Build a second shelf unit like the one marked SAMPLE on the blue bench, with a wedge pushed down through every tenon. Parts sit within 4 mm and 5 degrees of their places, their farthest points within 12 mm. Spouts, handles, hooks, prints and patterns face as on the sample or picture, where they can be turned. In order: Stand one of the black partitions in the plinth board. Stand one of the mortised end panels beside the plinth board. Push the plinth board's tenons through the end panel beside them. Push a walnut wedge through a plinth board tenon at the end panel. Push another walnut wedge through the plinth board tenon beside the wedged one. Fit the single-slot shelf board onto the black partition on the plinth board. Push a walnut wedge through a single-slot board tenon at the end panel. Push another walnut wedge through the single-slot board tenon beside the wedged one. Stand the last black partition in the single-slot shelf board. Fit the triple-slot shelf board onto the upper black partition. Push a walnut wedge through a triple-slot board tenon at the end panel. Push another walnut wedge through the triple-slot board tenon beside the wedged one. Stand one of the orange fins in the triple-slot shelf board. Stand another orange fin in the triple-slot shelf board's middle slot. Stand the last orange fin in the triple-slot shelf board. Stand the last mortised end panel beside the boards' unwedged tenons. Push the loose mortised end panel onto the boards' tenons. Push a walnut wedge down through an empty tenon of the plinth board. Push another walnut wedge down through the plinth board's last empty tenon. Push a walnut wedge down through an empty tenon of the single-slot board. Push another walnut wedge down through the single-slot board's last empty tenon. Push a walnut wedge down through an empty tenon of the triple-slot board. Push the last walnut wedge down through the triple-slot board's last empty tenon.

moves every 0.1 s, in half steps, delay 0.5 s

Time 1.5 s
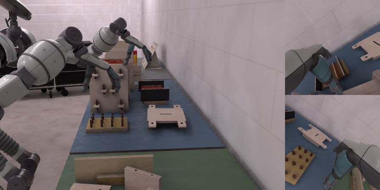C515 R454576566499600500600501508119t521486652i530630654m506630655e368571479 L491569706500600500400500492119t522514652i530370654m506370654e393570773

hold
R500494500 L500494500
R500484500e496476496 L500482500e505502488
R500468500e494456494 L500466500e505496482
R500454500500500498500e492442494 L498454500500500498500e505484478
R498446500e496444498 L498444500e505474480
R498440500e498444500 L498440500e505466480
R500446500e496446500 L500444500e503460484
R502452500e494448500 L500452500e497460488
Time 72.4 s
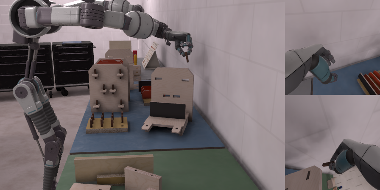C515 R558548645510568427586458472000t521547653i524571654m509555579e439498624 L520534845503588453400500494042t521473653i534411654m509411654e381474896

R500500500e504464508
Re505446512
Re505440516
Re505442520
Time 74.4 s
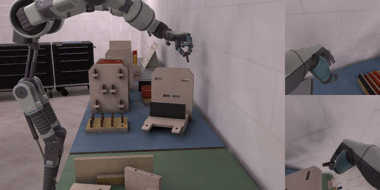C515 R558548644510568427586457473000t521547653i524571654m509555579e441466639 L520534845503588453400501494042t521473653i534411654m509411654e381475896

R496602536e516614497
R497610522e514602507
R500606504e511578515
R500606494e509564518
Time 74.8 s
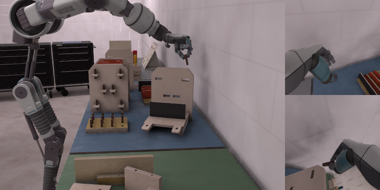C515 R557553648510568427586458472000t522547653i524571654m509556579e443471638 L520535845503588453400500494042t521473653i534411654m509411654e382475896

R499614484e504578508
R501610476e498586500
R504604468e494578502
R502600466e496566508
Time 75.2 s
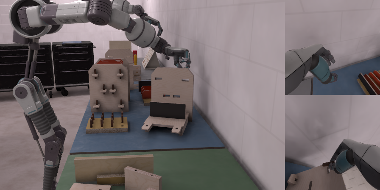C515 R557573654510568427586458472000t522547653i524571654m509556579e446492638 L521534845503588453400501494042t521473653i534411654m509411654e382475897

R500584466e496550508
R498566470
R495538474
R493520478
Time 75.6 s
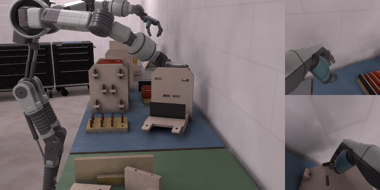C515 R557595650510567427586458472000t522547653i524571654m509556579e447507641 L520534845503588453400501494042t521473653i534411654m509411654e381475897

R495506486
hold
R500500500
hold
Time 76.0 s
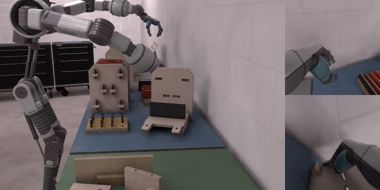C515 R557611643510567427586457472000t522547653i524571654m509556579e446518642 L520534845503588453400501494042t521473653i534411654m509411654e381475896

hold
hold
hold
hold
hold
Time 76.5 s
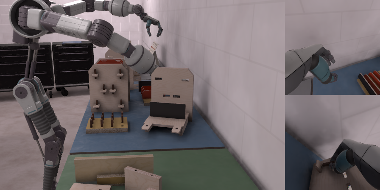C515 R556612641510567427586457473000t522547653i524571654m509556579e445520641 L520534845503588453400501494042t521473653i534411654m509411654e381475896

Re507484510
Re513470521
Re517462527
Re517464529
Re514466531
hold
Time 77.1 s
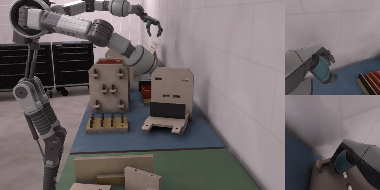C515 R556612641510567427586457473000t522547653i524571654m509556579e445520640 L520534845503588453400501494042t521473653i534411654m509411654e381475896

hold
hold
hold
hold
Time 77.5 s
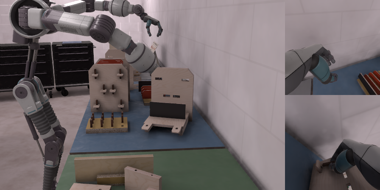C515 R556612641510567427586457473000t522547653i524571654m509556579e448513645 L520534845503588453400500494042t521473653i534411654m509411654e381475896

hold
R494506498500498496500
R490512493500498492500
R490514492e493516482
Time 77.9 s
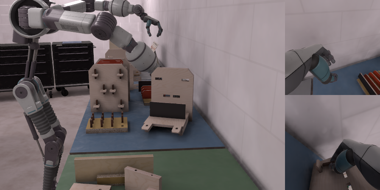C515 R556612641510567427586457473000t522547653i524571654m509556579e449511648 L520535845503588453400500494042t521473653i534411654m509411654e382475896

R494508496500500496500e493520484
R494506500e491516484
R494502502500500500500e493512486
R494502502500500504500e493510486
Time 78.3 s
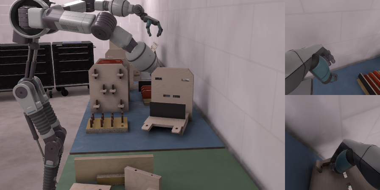C515 R556612641511567427586457473000t522547653i524571654m509556579e449511647 L520534845503588453400500494042t521473653i534411654m509411654e381474896

R498502502502500508500e493508486
R508498498505500516500e493508486
R514498495507500524500e493510488
R516500495509500526500
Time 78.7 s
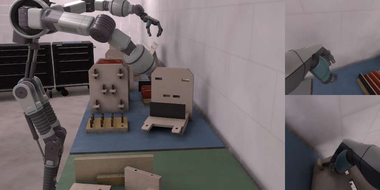C515 R555614640514567427584454473000t522547653i524571654m509556579e448514644 L520534845503588453400501494042t521473653i534411654m509411654e381475896

R516502495509500526500
R516504495507500524500
R516508497507498522500
R510512497505498514500
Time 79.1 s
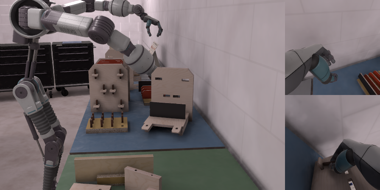C515 R554614640510569428587459472000t522547653i524571654m509556579e446516641 L520534845503588453400501494042t521473653i534411654m509411654e381475897

R506514496504500508500
R500510496
R500504498
hold
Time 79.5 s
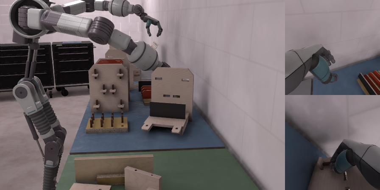C515 R557614639496573432593477471000t522547653i524571654m509556579e447517642 L520534845503588453400501494042t521473653i534411654m509411654e381475896

R500504496
hold
hold
R498490498498500498500t504512496
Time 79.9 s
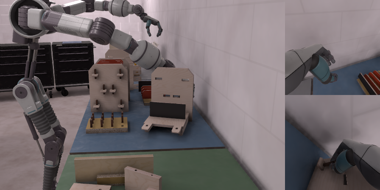C515 R558615639491574434594485470000t520548652i524572655m509556579e447518644 L520534845503588453400501494042t521473653i534411654m509411654e382475896

R498480498498500496500
R498480500499500490500
R496486502499502482500
R490502505499502480500t503512497i502487495
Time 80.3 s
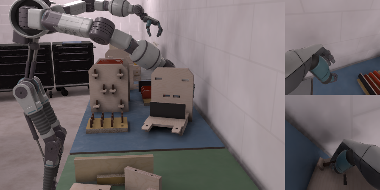C515 R559614639491574434594485470000t520548652i524572655m509556579e447517644 L520534845503588453400501494042t521473653i534411654m509411654e382475896

R490508503499502480500e496502492
R494504504499502480500
R494504504499502480500
R490506501497502482500
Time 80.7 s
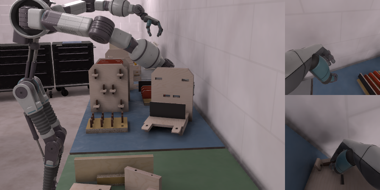C515 R559611639495574433593480470000t521547652i524571655m509556579e447515642 L521534844504588453400501494042t521473653i534411654m509411654e381475897

R492506502497500482500
R494504504499500484500
R494504504499502488500
hold
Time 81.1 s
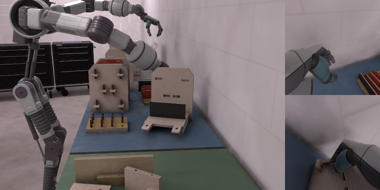C515 R557612640505574433589467469000t521547653i524571654m509556579e446515640 L520534845504588453400501494042t521473653i534411654m509411654e381474897

R500502500500500498500
hold
hold
hold
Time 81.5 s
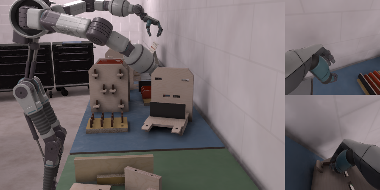C515 R556613640513572432584456469000t521547653i524571654m509556579e445517638 L520534845503588453400501494042t521473653i534411654m509411654e381475896

hold
R500504498499502514500t503513495i502487495
R500508496499504526500t503514495i502486495e509494518
R500506498499502522500
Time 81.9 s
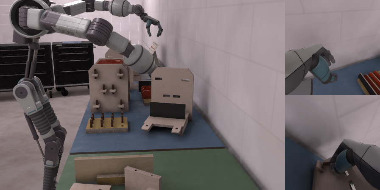C515 R556613640514572432583454469000t521547653i524571654m509556579e444518638 L520534845503588453400501494042t521473653i534411654m509411654e381475896

R498506500
R494506502
R492504502
R494502502500502502500
R498502500502502508500
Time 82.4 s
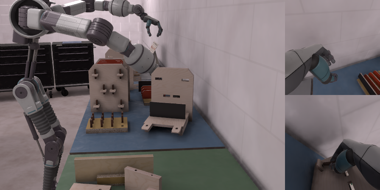C515 R555614640507572431587461468000t521547653i524571654m509556579e445518640 L520534845503588453400501494042t521473653i534411654m509411654e381475896

R506500498505500518500
R514498497507500524500
R518498495509500526500
R518502497509500526500
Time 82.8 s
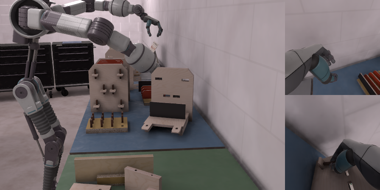C515 R555614640504572431588465468000t521547653i524571654m509556579e446517640 L520534845503588453400501494042t521473653i534411654m509411654e381475896

R516506497507500524500
R514510497505500522500
R510512497505498514500
R506514496504500508500
